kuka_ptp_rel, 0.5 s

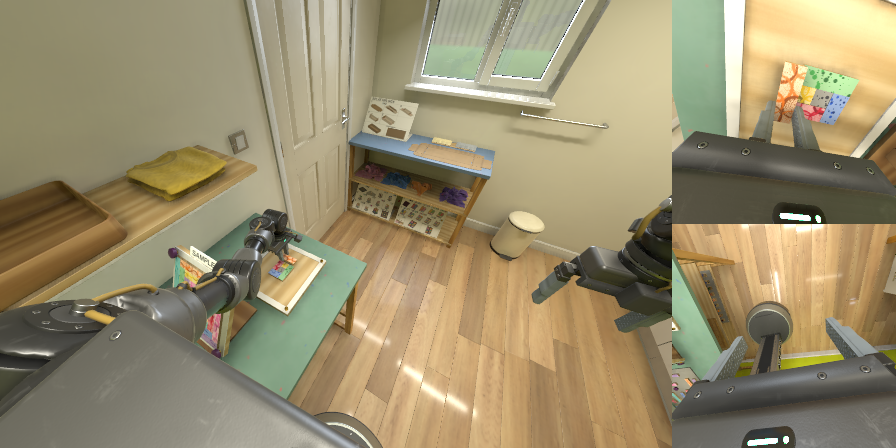R joints 120 41 -107 120 -81 21 167, 457 -279 454, 0 0 -100, 0 -100 0, 110. L joints 36 17 18 43 -21 -82 -99, 585 485 58, 0 0 -100, -100 8 0, 25. Torso joints 927. Base. Head 24 44. Camera 125 34 827, 66 29 -69, 41 -91 0

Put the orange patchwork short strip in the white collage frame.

L: PTP_REL {A1 1.06, A2 0.48, A3 -1.67, A4 -4.65, A5 1.33, A6 3.73, A7 -0.62}
L: GRIP(18.0)
